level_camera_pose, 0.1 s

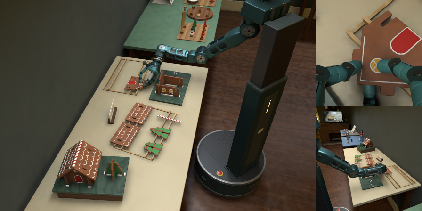R -93 1250 1574, -54 75 -37, -13 36 92, 28, tips 0 -21 152, 19 11 153, -20 12 153. Base. Camera 1284, 0 68 74, 100 0 0
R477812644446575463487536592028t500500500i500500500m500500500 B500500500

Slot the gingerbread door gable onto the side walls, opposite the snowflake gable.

R477811644446574460486539591020t500501500i498499499m503498498
